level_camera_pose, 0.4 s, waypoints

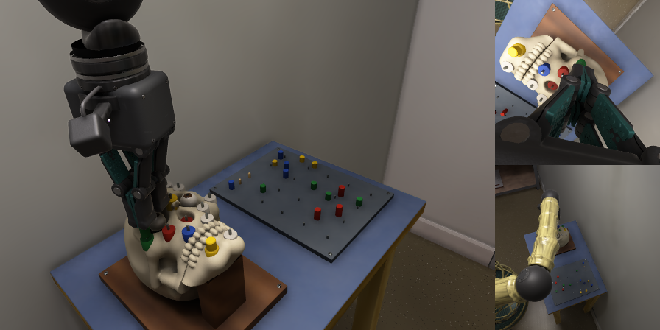R -124 247 314, 0 100 0, -94 0 33, 0. Camera 414, -3 54 84, 100 5 0
R469562328500600500406500533000

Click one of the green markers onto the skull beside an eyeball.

R469567328500600500406500533000
